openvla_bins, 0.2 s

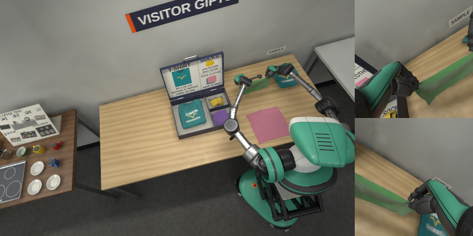R 697 -320 1563, 3 44 90, -20 -88 44, 0, tips 16 39 125, 25 54 126, 5 54 126, -13 47 122, -27 49 109. L 500 -266 1568, 27 38 89, 21 88 -43, 0, tips 15 -41 124, 21 -52 126, 4 -51 126, -13 -47 122, -27 -49 110. Base. Camera 2270, -16 -46 -87

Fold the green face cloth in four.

129 132 134 138 125 128 0 128 128 128 128 128 128 128 128 128 128 128 128 128 128 128 130 132 133 138 125 128 0 128 128 128 128 128 128 128 128 128 128 128 128 128 128 128 128 128 128
